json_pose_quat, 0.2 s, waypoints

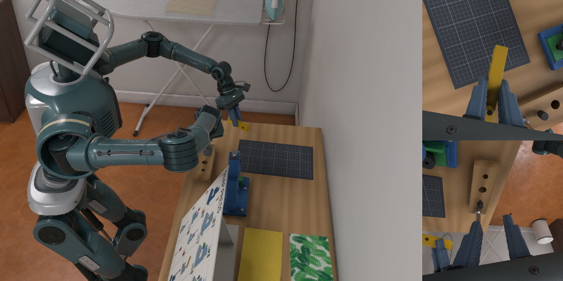R 424 29 202, -5 51 -86, -98 -18 -5, 29. L 577 214 143, 27 -32 -91, -74 -67 1, 15. Base. Camera 297 -1214 1173, 10 79 -61, 99 -12 1
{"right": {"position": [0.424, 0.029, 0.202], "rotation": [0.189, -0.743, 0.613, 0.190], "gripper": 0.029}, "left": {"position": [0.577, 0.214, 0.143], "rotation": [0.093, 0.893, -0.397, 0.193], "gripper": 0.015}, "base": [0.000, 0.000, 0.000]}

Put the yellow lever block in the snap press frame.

{"right": {"position": [0.392, 0.046, 0.178], "rotation": [0.243, -0.688, 0.639, 0.245]}, "left": {"position": [0.570, 0.174, 0.165], "rotation": [0.108, 0.857, -0.469, 0.184], "gripper": 0.000}}
